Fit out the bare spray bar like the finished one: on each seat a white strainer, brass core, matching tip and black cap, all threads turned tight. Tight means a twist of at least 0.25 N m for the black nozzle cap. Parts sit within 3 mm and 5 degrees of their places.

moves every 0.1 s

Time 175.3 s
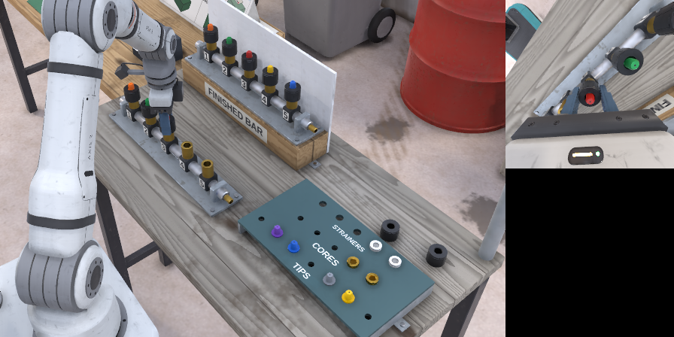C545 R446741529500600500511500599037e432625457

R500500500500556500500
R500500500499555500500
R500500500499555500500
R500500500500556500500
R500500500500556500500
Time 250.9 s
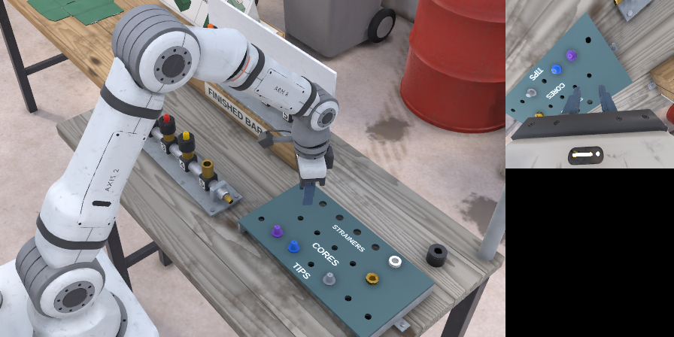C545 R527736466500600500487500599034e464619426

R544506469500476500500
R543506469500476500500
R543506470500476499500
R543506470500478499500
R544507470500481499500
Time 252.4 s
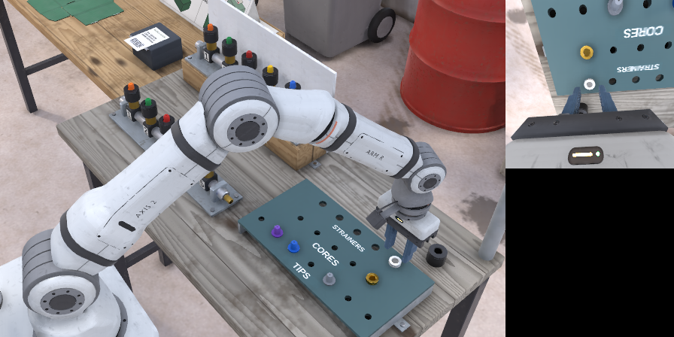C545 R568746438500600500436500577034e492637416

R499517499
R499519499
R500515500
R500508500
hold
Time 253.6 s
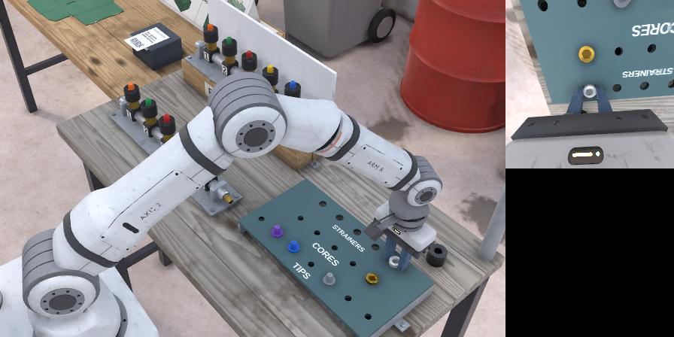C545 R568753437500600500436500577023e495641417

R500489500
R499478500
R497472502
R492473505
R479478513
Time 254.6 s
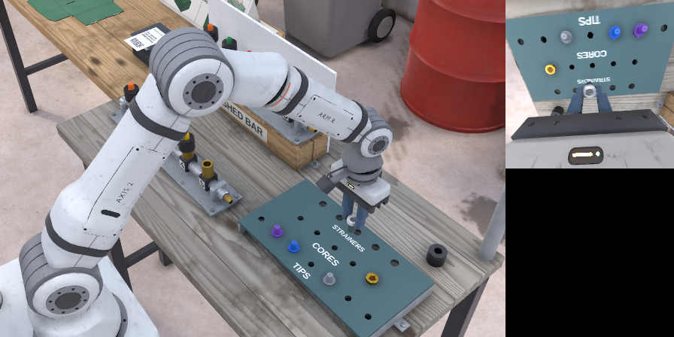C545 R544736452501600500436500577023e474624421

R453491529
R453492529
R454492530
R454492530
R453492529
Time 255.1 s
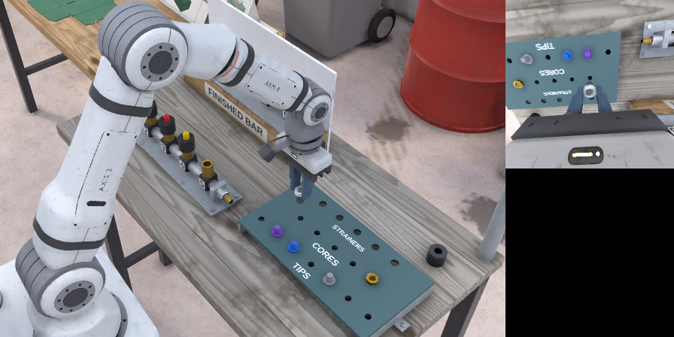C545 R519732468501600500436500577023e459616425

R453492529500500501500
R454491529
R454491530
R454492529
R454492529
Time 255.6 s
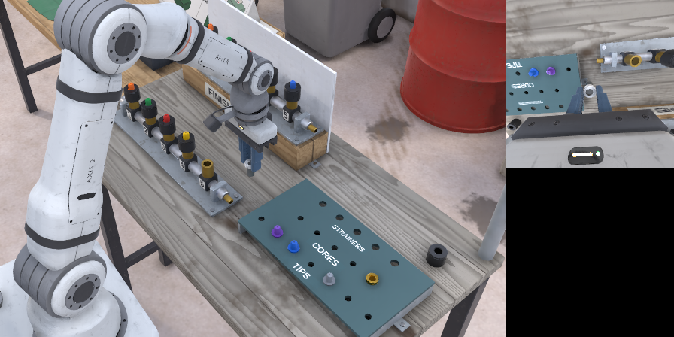C545 R493727484500600500436500577023e446612427

R454493530
R455495529
R464500523
R475504516
R488504508
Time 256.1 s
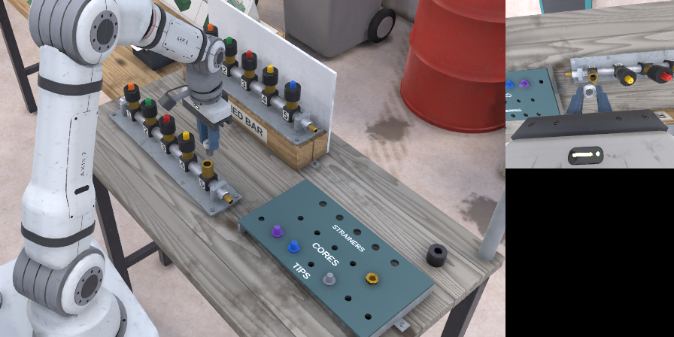C545 R472726497500600500436500577023e438611431

R497502503
hold
hold
hold
hold
R499508500
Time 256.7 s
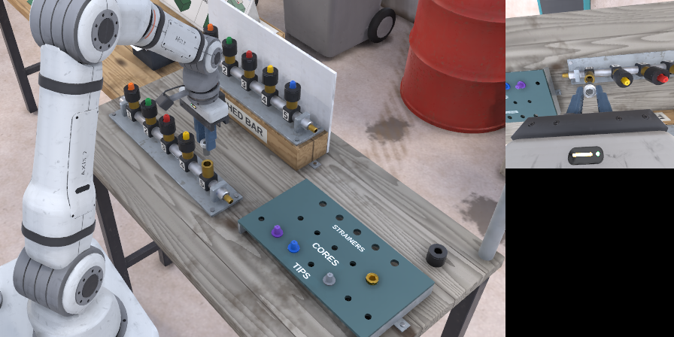C545 R472727498500600500436500577023e438612432

R499517499
R499519499
R500517500
R500515500
R500515500
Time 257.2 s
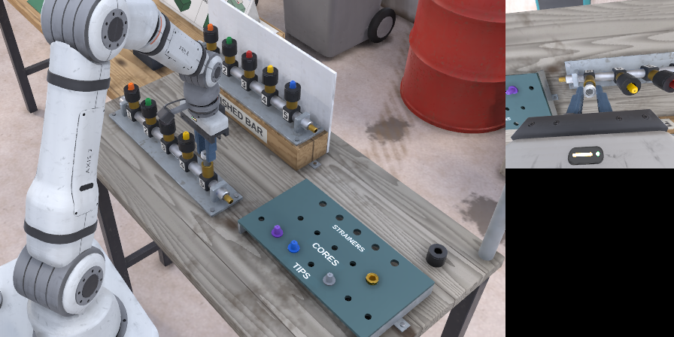C545 R471736498500600500436500577023e440614436

R500515500
R500513499
R500508500
R500502500
hold
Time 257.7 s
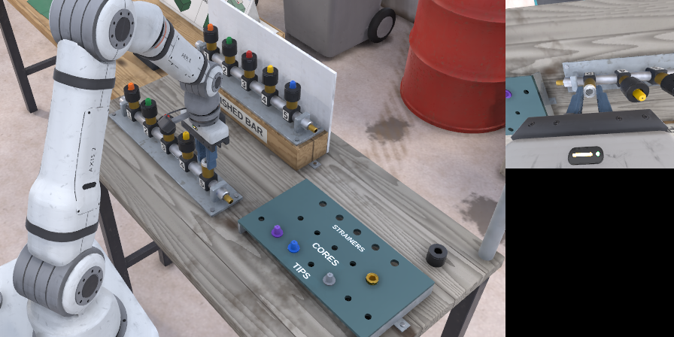C545 R471741498500600500436500577023e442616439

hold
R500501500500501500511
R500500500
hold
hold
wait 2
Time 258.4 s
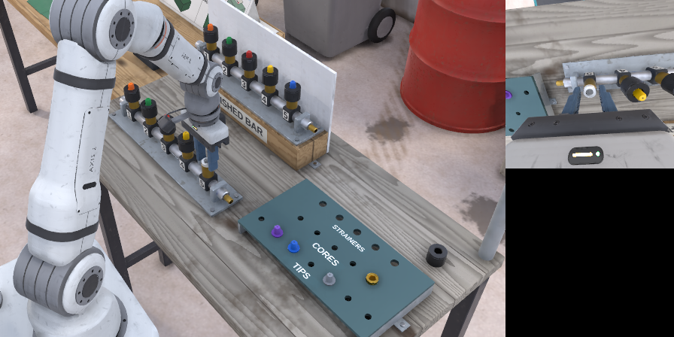C545 R471741498500600500437500578034e442616439

hold
R502490499
R505481496
R516484485
R529492475
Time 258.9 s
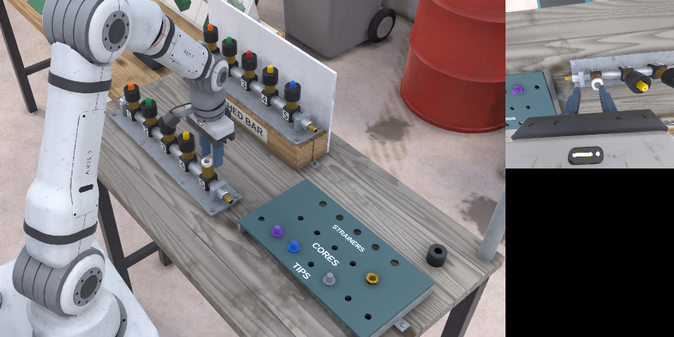C545 R476735493500600500437500578034e441614435

R537499469
R540502466
R540504465
R541505465
R541505465
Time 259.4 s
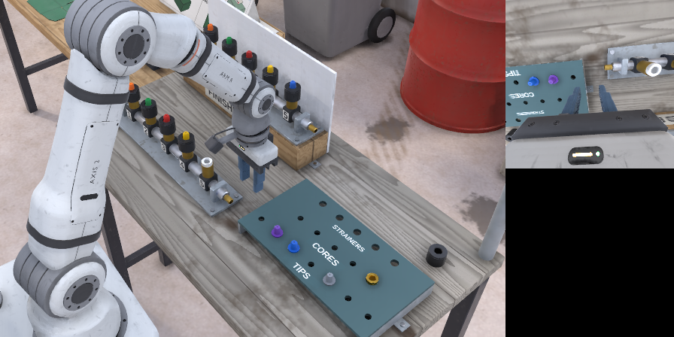C545 R498737475499600501437499578034e450613428

R541504465
R541504465
R541504465
R541504465
R541505465
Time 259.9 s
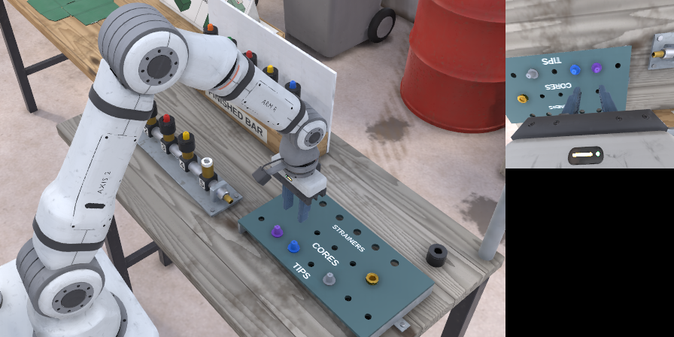C545 R521739456499600500437499578034e461616422

R541505465
R541504465500499499500
R542504465
R541504465
R541506466
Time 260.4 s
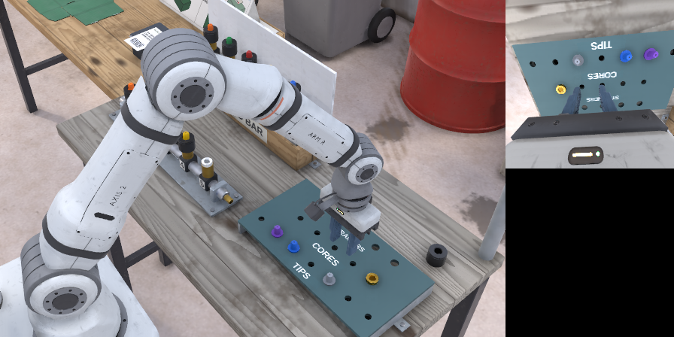C545 R543741437500600501436499577034e474622415

R539507467
R530509474
R520510483
R510507492
hold
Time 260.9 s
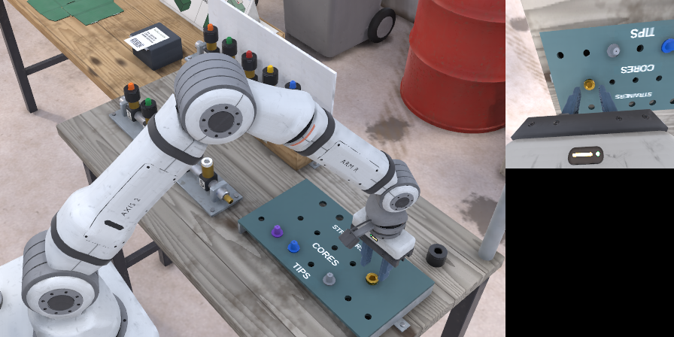C545 R555746427500600500436500577034e484628411

hold
R500499500
hold
hold
R500509500
R500518500
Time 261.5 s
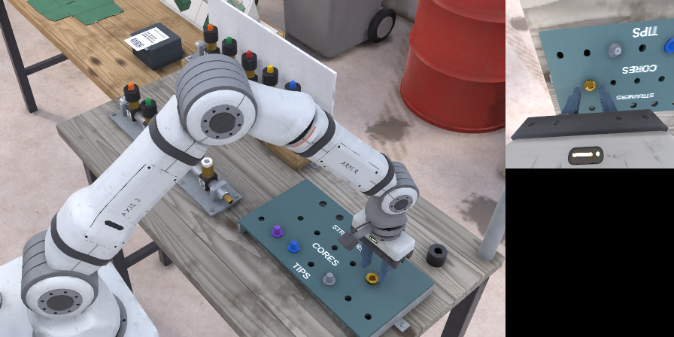C545 R555748427500600500436500577034e485629411

R500519500
R500514500
R499507500
hold
hold
R500500500500500500466
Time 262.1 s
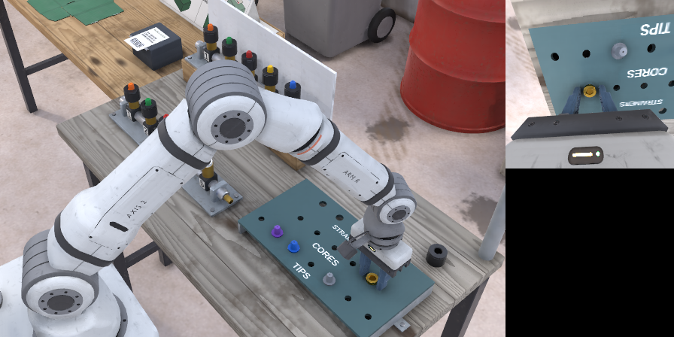C545 R555753427500600500436500577034e488632411

hold
hold
hold
hold
hold
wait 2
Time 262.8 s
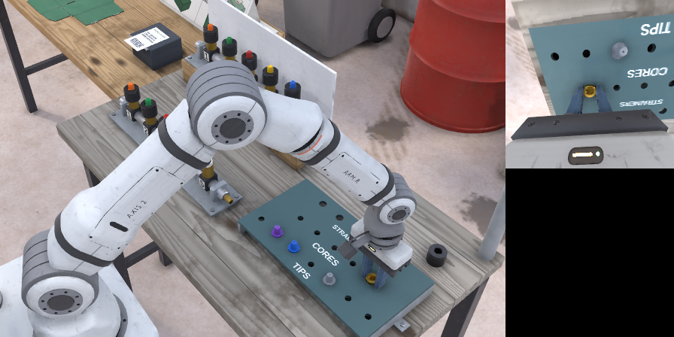C545 R555753427500600500436500577023e488632411

R498490501
R494480505
R481477515
R469481526
R463485532
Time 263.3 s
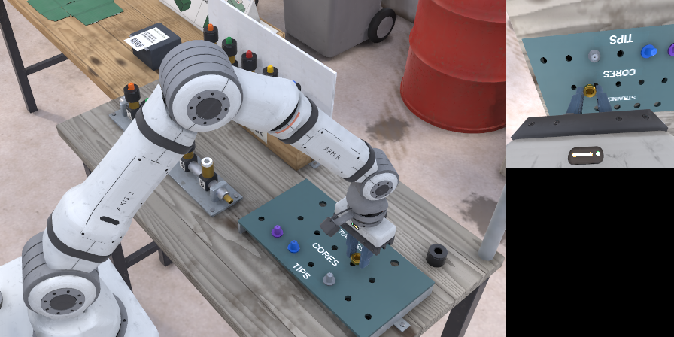C545 R546744435501600500436500577023e480625413

R460488534
R460490534500500501500
R460490534
R460489535
R459489535
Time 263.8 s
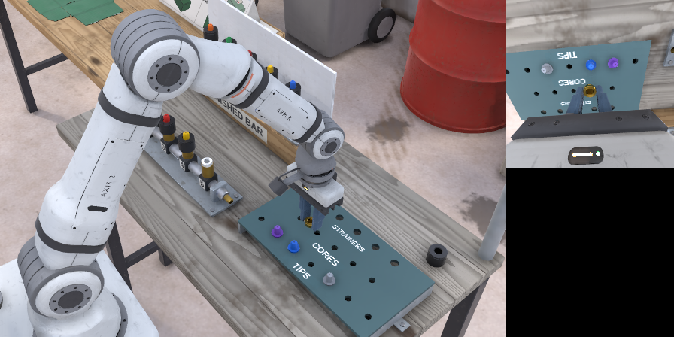C545 R524738454500600500436500577023e465617420

R459489534
R460490534
R460490534
R460489535
R459489535
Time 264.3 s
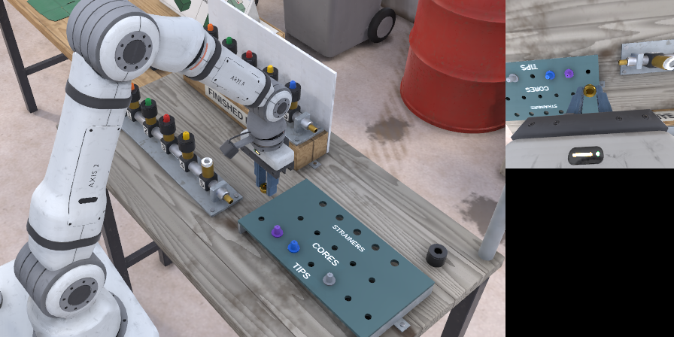C545 R502733472500600500436500577023e451613424

R459489535
R460490535
R460490535
R460490535
R462492533
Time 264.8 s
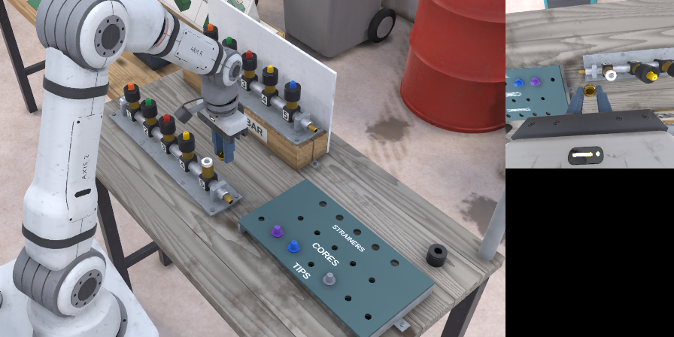C545 R479727491500600500436500577023e441611428

R470498527
R479503519
R489504510
R496501503
hold
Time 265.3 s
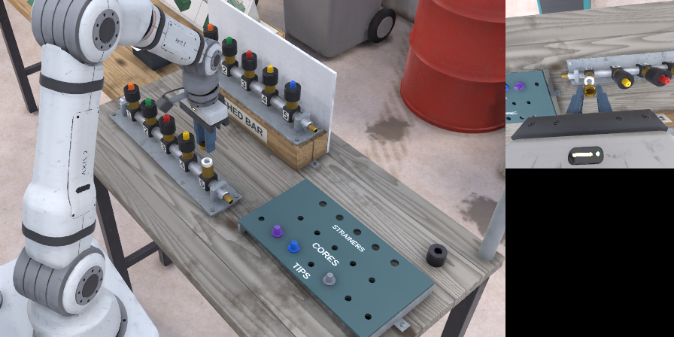C545 R471728498500600500436500577023e438612432

hold
hold
hold
R500509500
R500519500
R500522500
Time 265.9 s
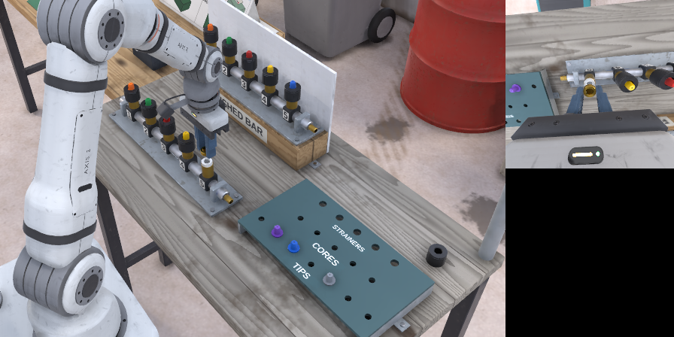C545 R471733498500600500436500577023e439613434

R500518500
R499514499
R499510500
R500505500
hold
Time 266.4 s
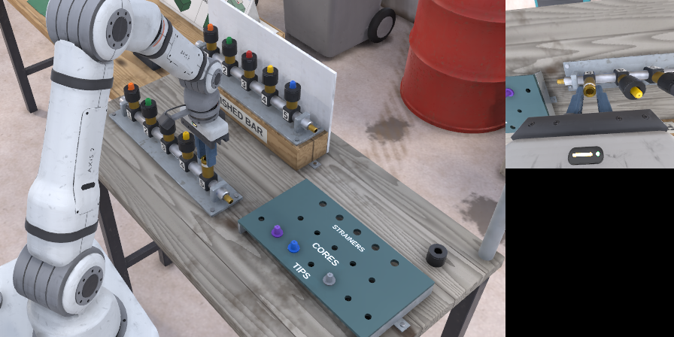C545 R471739498500600500436500577023e441615438

hold
R500501500500501500511
hold
R500500500
hold
hold
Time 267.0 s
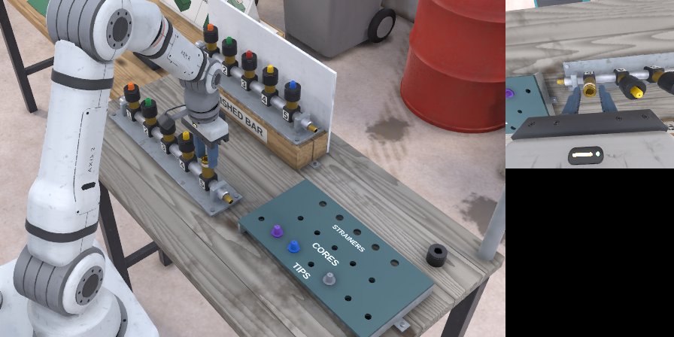C545 R471739498500600500437500578034e441615438

hold
hold
R501491499
R504482495500499500490
R513484485
R523493475
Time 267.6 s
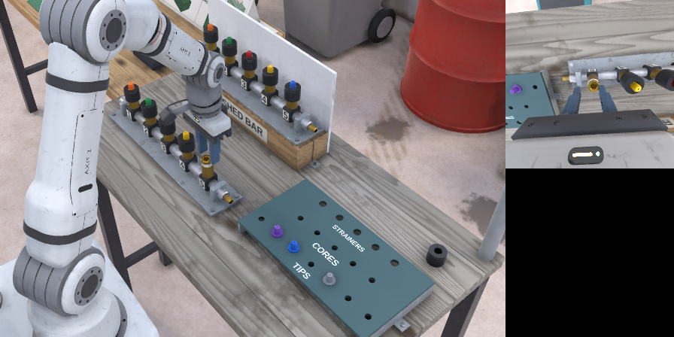C545 R474733495500600501436500577031e440613433

R530500468
R533503464
R533505462
R534505462
R534505462
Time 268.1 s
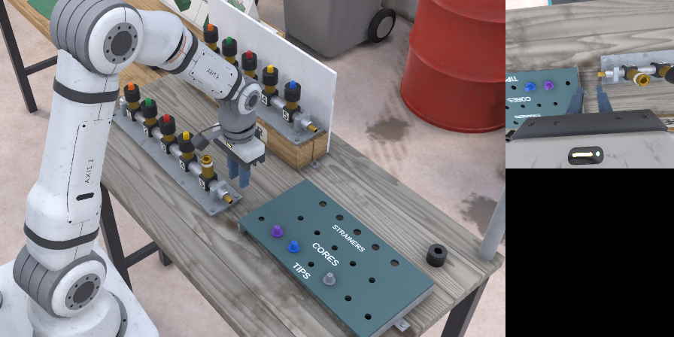C545 R492735476499600501436499577024e446612426

R534505462
R534506462
R534506463
R533507463
R531508465
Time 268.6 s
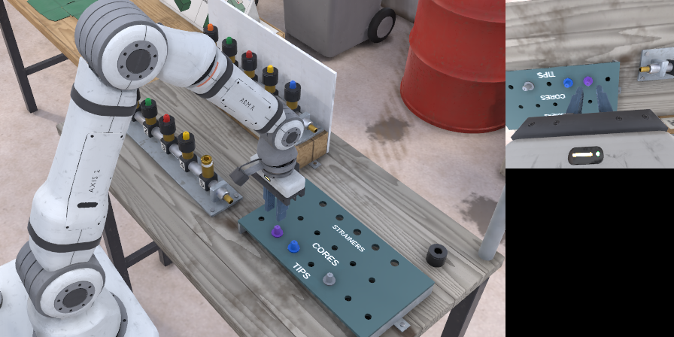C545 R510738455499600501436499577024e455613419

R525510473
R517511482
R508508491
hold
hold
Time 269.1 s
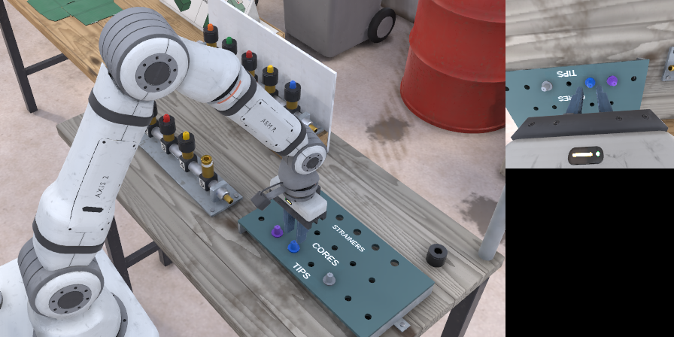C545 R518742447500600500436500577024e462615418

hold
hold
hold
R500507501
R501514501
R501517501
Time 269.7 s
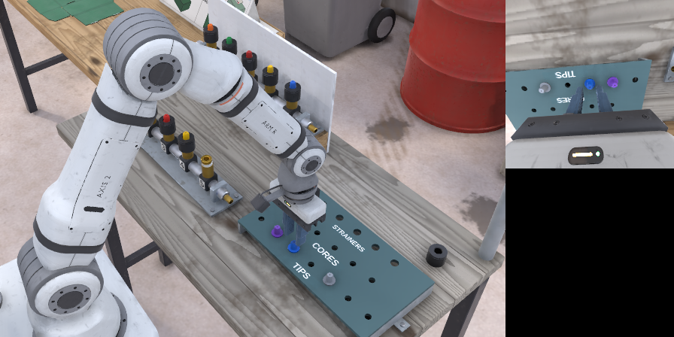C545 R518745447500600500436500577024e464617419

R500516500
R500513500
R500510500
R500506500
hold
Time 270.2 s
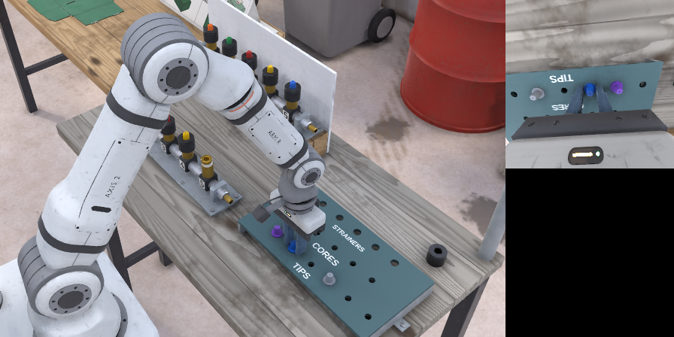C545 R518752447500600500436500577024e468619421

hold
R500499500500500500476
hold
hold
hold
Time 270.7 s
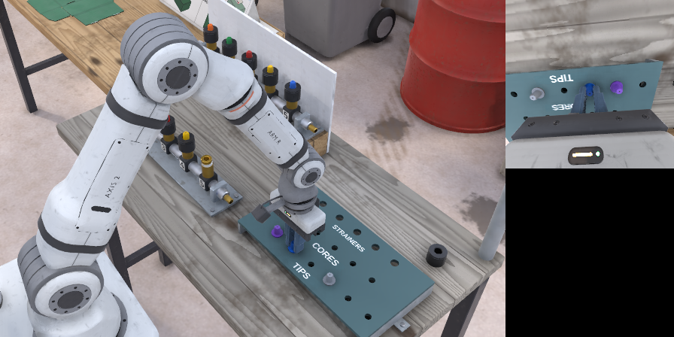C545 R518752447500600500436500577013e468619421

hold
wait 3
R500488500
R498476502
R490472510
R481475521
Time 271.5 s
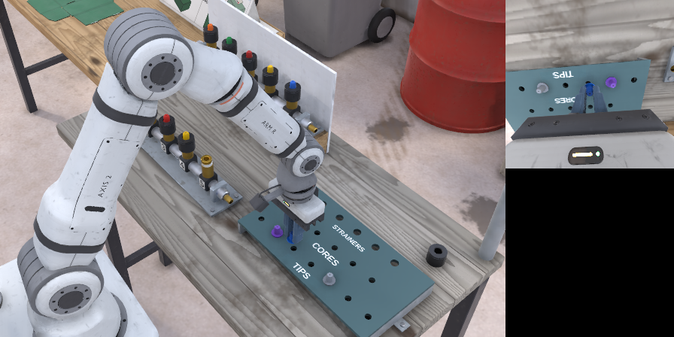C545 R516744449500600500436500577012e462616419

R472479530
R467482535
R466483538
R466484539
R466485539
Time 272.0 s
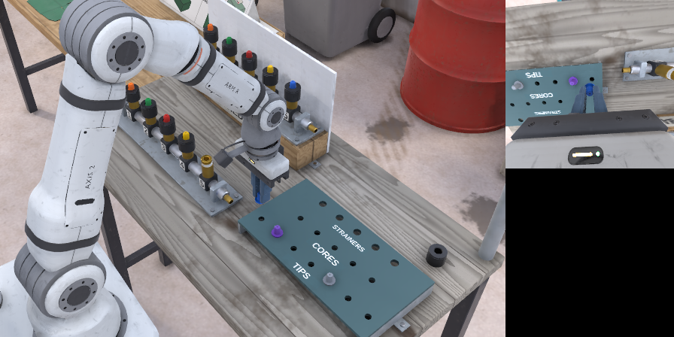C545 R499734468500600500436500577012e448611422

R465485538
R465484538
R465484538
R466486539
R467488538
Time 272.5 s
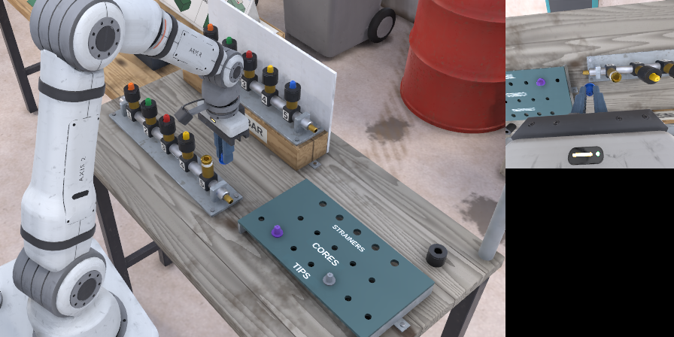C545 R480725488500600500436500577012e439610426

R473494530
R481501521
R491503511
hold
hold
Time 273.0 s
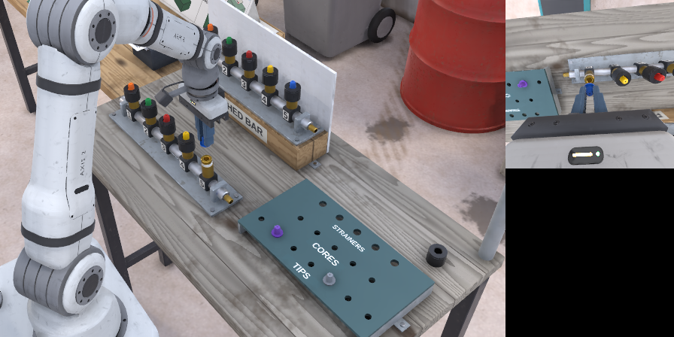C545 R472725498500600500436500577012e437611430

hold
hold
hold
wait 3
R500510500
R500519500
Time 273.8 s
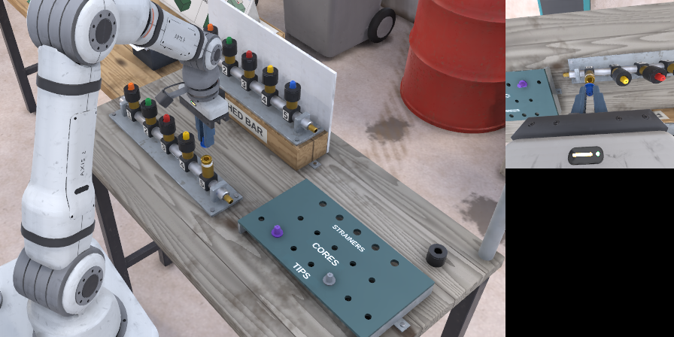C545 R472726498500600500436500577012e438612431

R500522500
R499519500
R499515500
R500511500
hold
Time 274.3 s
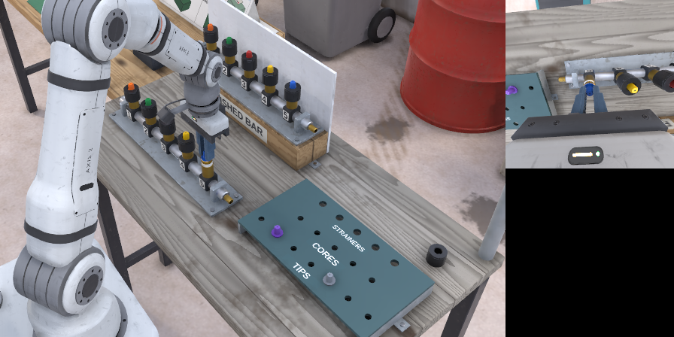C545 R471735498500600500436500577012e440614436

hold
R500502499499501500511
R500501500
hold
R500499500
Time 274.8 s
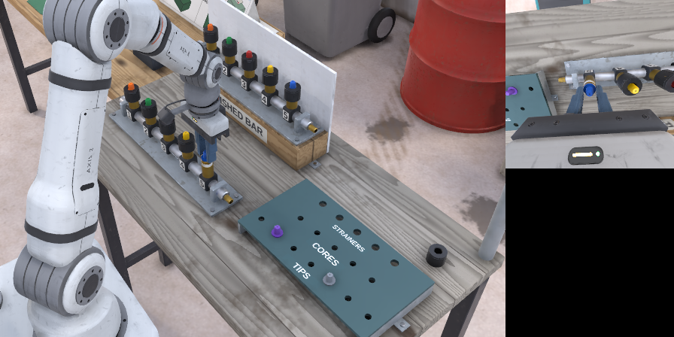C545 R471736498500600500437500578023e440614437

hold
hold
hold
hold
R501487500
R503475499500499500529
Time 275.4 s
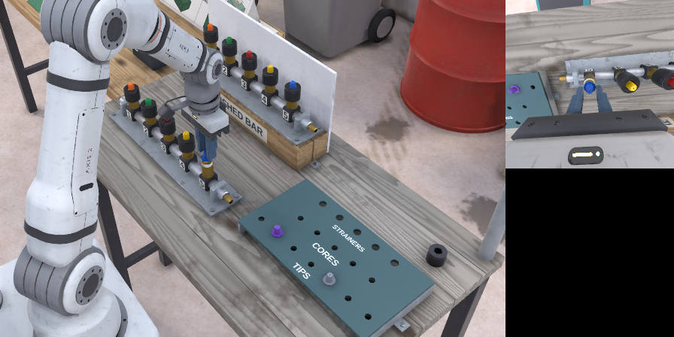C545 R472732498500600500437500578023e440614435

R514474493500498500500
R528480487500496500500
R541491483500491500500
R548500481500486500500
R550507479500481500500
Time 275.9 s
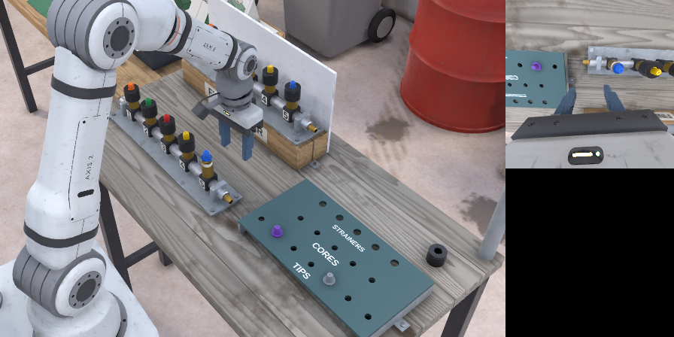C545 R491726490499600500425499566052e444612430

R550509479500477500500
R550510478500475499500
R550510479500475499500
R550510479500475499500
R550510479500475499500
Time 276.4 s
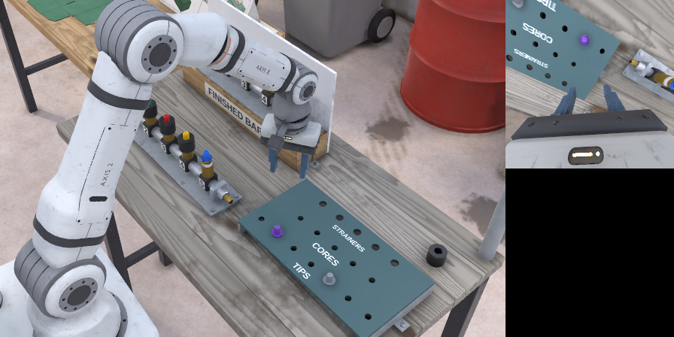C545 R518731478499600500403499525052e458618430

R550510479500475499500
R550510479500475499500
R550511479500475500500
R550510479500475500500
R550510479500475499500
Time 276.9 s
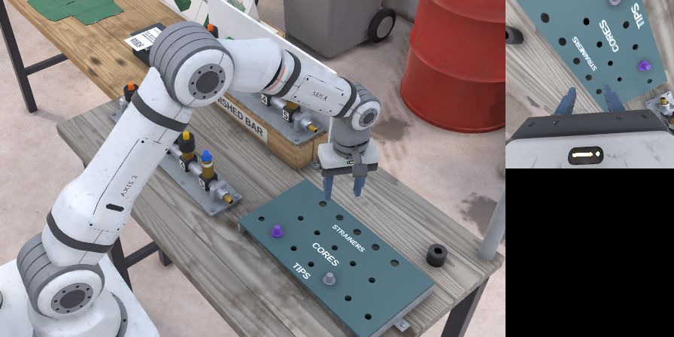C545 R546737467499600500402499478052e475627428

R550510479500475499500
R550510479500475499500
R550510479500475499500
R549510479500477499500
R549510479500480499500
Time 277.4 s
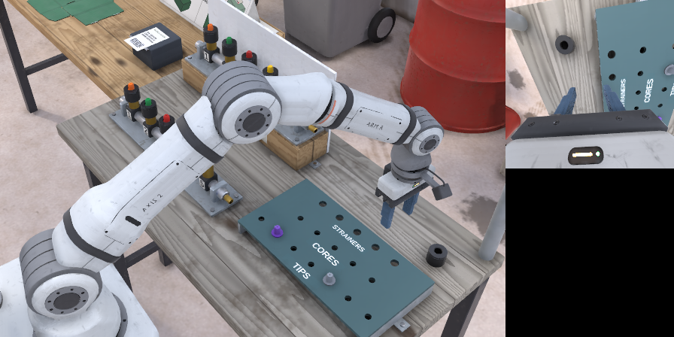C545 R573742456500600500422500438052e493642425

R550511480500485499500
R548512480501489500500
R537514484
R524514489500498499500
R511508496
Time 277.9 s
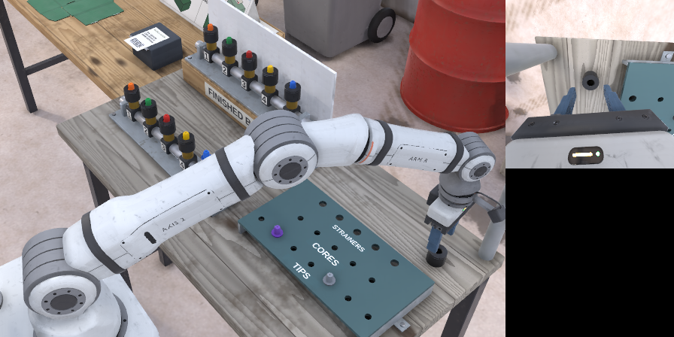C545 R592749447499600500431500427052e507662422

R504502499
hold
hold
R498508499
R497517498
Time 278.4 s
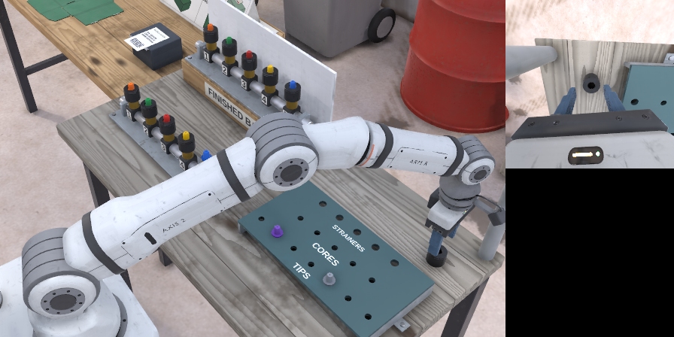C545 R592752447500600500431500427052e508663422

R498523498
R499522499
R499518500
R500513500
R500507500
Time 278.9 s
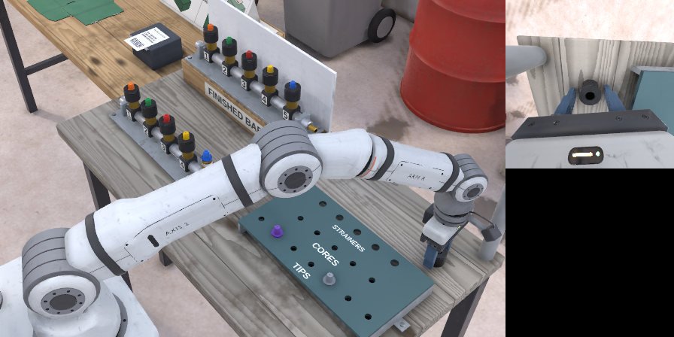C545 R592761447500600500431500428052e509667422

hold
hold
R500499500500500500460
R500499500500500500460
R500500500500500500460
R500500500500500500460
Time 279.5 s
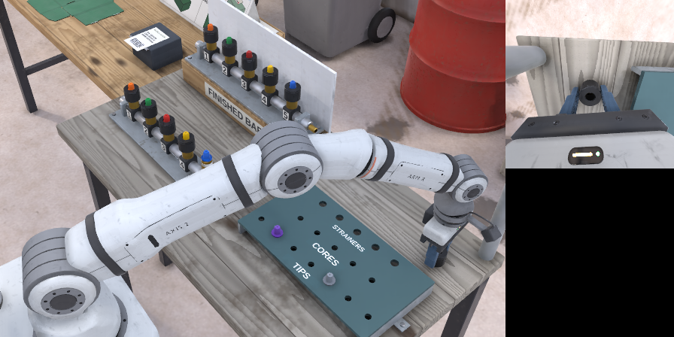C545 R592761447500600500431500428037e509667422

R500500500500500500463
hold
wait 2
R496488501
R490477503500499500500
R477471510500496500500
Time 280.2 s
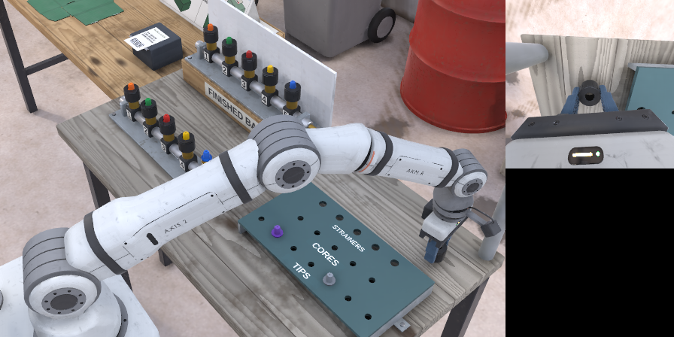C545 R590757447500600500431500427037e507663422

R464474516500492500500
R456478519500487500500
R453483519500483501500
R452486520500480501500
R452487521500477500500
